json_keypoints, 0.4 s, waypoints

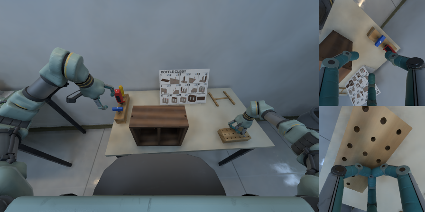R 478 -538 45, 0 0 -100, 99 10 0, 2, tips 0 -10 130, 7 4 130, -8 5 131. L 483 277 344, 32 1 -95, 28 96 10, 64, tips 0 40 146, 34 -20 146, -35 -20 147. Base. Head 0 49. Camera 104 -1 729, 66 0 -75, 0 -100 0
{"right": {"points": [478.0, -538.1, 164.8, 467.0, -538.8, 44.8, 488.7, -536.6, 44.8], "thumb": [0.0, -9.5, 130.4], "index": [6.6, 3.8, 130.2], "middle": [-8.2, 5.0, 130.6]}, "left": {"points": [444.9, 276.0, 457.4, 494.9, 317.2, 347.9, 471.5, 236.5, 339.4], "thumb": [0.0, 40.4, 146.5], "index": [34.5, -20.5, 146.5], "middle": [-34.6, -20.4, 146.6]}, "base": [0.0, 0.0, 0.000], "head": [0.001, 0.852]}

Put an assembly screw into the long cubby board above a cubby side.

{"right": {"points": [478.2, -537.3, 184.8, 460.1, -539.7, 64.9, 495.7, -535.8, 64.8], "thumb": [0.0, 9.5, 114.3], "index": [-17.4, -10.2, 104.2], "middle": [15.8, -9.0, 103.6]}, "left": {"points": [446.1, 277.4, 457.9, 494.7, 318.1, 347.4, 471.2, 236.6, 339.9], "thumb": [0.0, 39.3, 147.5], "index": [34.7, -19.8, 146.1], "middle": [-34.8, -20.4, 146.5]}}
